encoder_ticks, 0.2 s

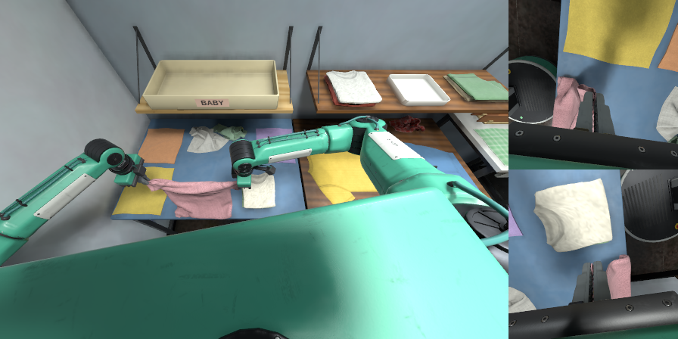R joints 61 25 -92 115 58 -90 12, 418 -33 226, 5 -2 -100, -98 18 -5, 3. L joints 30 60 -46 110 60 -86 -61, 501 367 227, 6 -1 -100, 98 -18 6, 4. Torso joints 833. Base. Camera 121 -10 847, 49 -9 -87, -18 -98 0
2745,2332,1003,3361,2705,1026,2183,3,2389,2728,1530,3302,2731,1072,1356,4,833,0,0,2048

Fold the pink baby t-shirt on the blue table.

2734,2337,1000,3319,2682,1056,2146,1,2396,2694,1520,3253,2704,1096,1336,2,832,0,0,2048
